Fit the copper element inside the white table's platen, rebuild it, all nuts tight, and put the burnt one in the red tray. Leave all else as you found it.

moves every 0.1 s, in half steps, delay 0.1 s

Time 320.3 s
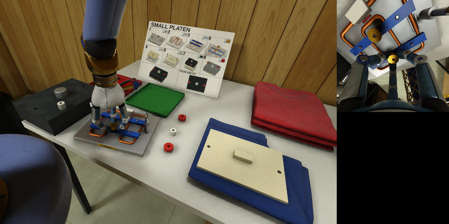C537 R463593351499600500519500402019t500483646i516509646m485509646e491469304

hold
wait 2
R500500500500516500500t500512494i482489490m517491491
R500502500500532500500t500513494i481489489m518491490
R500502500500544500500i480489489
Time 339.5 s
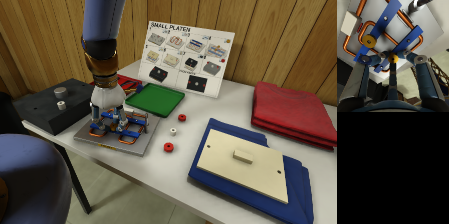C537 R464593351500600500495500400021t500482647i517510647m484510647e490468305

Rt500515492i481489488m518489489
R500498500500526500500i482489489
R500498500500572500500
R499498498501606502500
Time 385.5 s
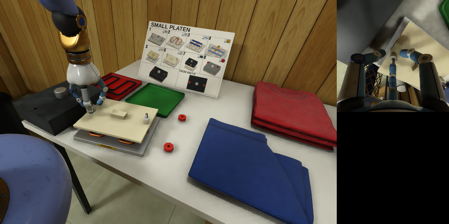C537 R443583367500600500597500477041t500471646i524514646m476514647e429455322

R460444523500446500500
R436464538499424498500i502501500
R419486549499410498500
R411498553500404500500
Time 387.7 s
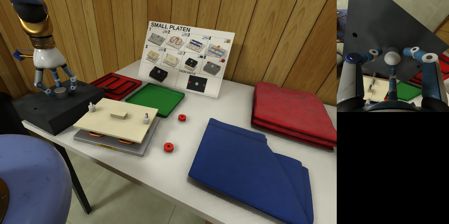C537 R409583385500600500545500589054t500465646i530518646m470517647e424462329

R500504500
hold
hold
Rt500502500i498499500m502498500
Rt500504500i496498500m504497500
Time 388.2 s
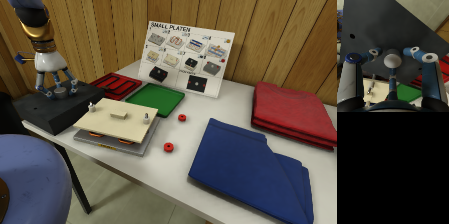C537 R409585385500600500545500589054t500465646i530518646m470517647e423463330

hold
Rt500504500i496498500m505498500
Rt500504500i496498500m505498500
Rt500504500i496497500m505498500
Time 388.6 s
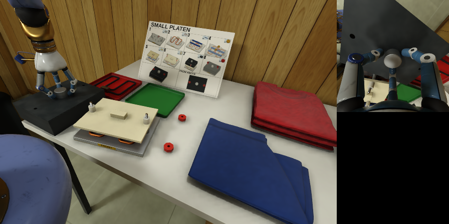C537 R409585385500600500545500589042t500471646i525515646m476514647e423463330

Rt500504500i496497500m504497500
Rt500504500i496497500m500499500
Rt500499500i496498500
Rt500505498i493496497m508495496
Rt500515493i482489490m522488489
Rt500520491i477486486m527485485
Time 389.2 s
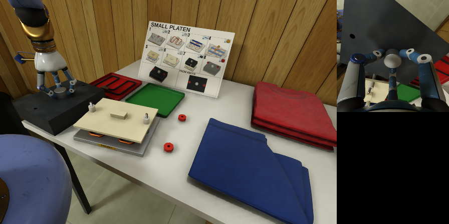C537 R409585385500600500545500589037t500473646i522513647m477513647e423463330

Rt500519492i477487487m525486486
hold
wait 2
R500484500
R500468500500504500500
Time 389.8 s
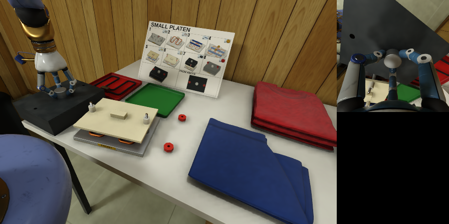C537 R410585385500600500545500589033t500475646i521512646m479512646e423463330

R502444499500518500500t500519491i476487486m526485485
R504420495500532500500t500522489i472485483m528483482
R512402494500544500500t500525488i470484480m531481479
R525400487500550500500t500526487i468483479m532481478
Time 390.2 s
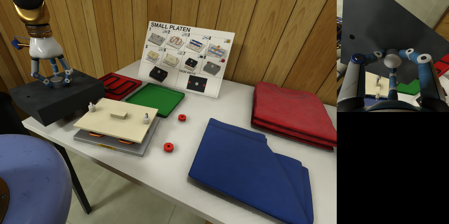C537 R410572384500600500560500580033t500475645i521512646m479512646e423458324

R549416477500552500500
R574440468500552500500t500525487
R591466462500552500500
R598488458500552500500
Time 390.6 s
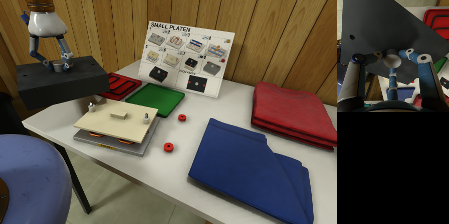C537 R422557379500600501586500552033t500475645i521512646m479513646e427449312

R600498454497552499500
R600498454497552499500
R599496457500550500500
R598496458500550500500
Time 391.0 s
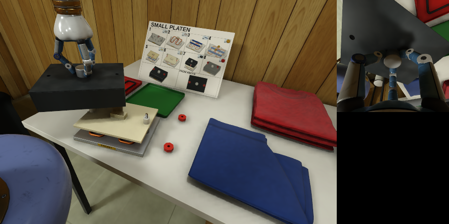C537 R444556370500600500599500515033t500475645i521512646m479513646e432445306

R591496459499546498500
R580496463499542498500
R559496474499532498500
R538498482499520498500
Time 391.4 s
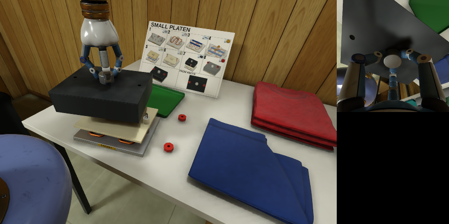C537 R462556362500600501598500482033t500475645i521512646m479513646e437443302

R520498492499510498500
R510498497500504500500
hold
hold
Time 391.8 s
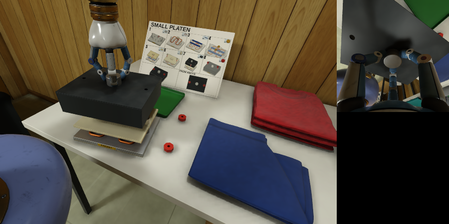C537 R466556360500600500597500475033t500475645i521512646m479513646e439443302

hold
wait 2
R502514499499502498500
R502532499497504499500
R500542500
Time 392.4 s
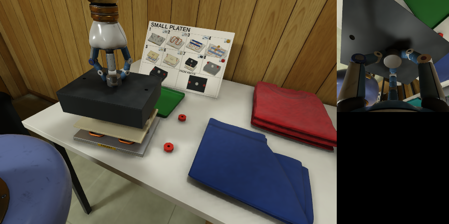C537 R466558360500600500597500475033t500475645i521512646m479513646e439443303

R500546500i468484478m532480478
R500548500
R500548500
R500540500
